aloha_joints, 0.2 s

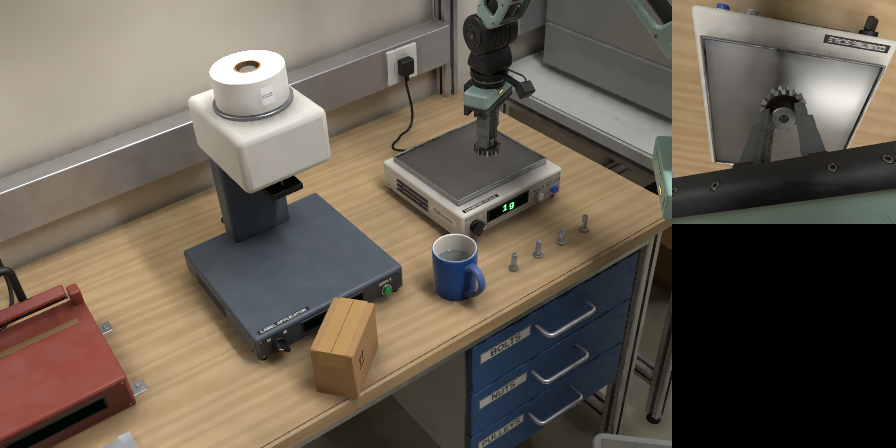R joints 18 34 -16 118 19 30 -25, 592 -349 148, 0 0 -100, 40 92 0, 25. Torso joints 731. Camera 526 963 950, 23 -76 -60, -97 -21 -10
[0.322, 0.592, -0.285, 2.067, 0.324, 0.524, -0.437, 0.22, 0.731]

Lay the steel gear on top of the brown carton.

[0.173, 0.541, -0.313, 2.083, 0.309, 0.562, -0.293, 0.00, 0.731]
